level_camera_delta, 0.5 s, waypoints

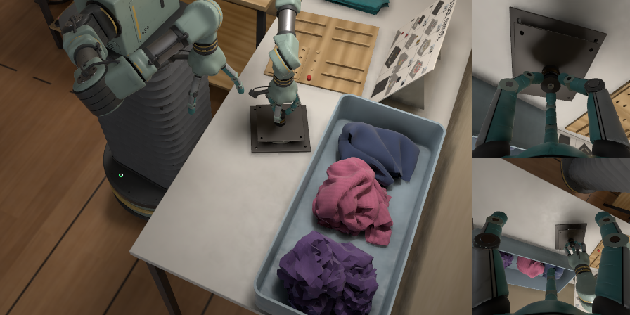R -91 993 872, 0 100 0, 54 0 84, 142, tips 0 -82 147, 71 41 147, -71 41 147. L 114 1241 986, 0 100 0, -68 0 73, 28, tips 0 21 147, 20 -11 146, -19 -11 146. Base. Camera 2110, -2 83 55, 100 2 0

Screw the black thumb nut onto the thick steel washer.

R500500500500500500500 L500501500500475500499t500501500i501500500m499500500 B500500500
